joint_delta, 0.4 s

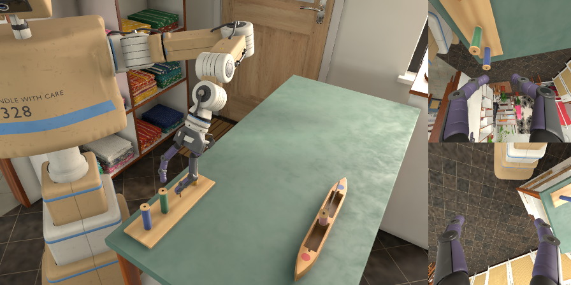R joints 150 11 -124 93 -70 56 74, 372 -171 321, 0 0 -100, 0 100 0, 126, tips 0 -74 146, 0 74 147. L joints 114 71 -108 122 -53 15 -11, 381 261 161, 24 -54 -81, 93 38 2, 39, tips 0 29 146, 0 -27 146. Torso joints 479. Base. Camera 977 118 740, -74 32 -60, 39 92 1

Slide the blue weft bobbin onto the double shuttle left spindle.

R501499500499500501500500 L444466473512588496456501 B500500500
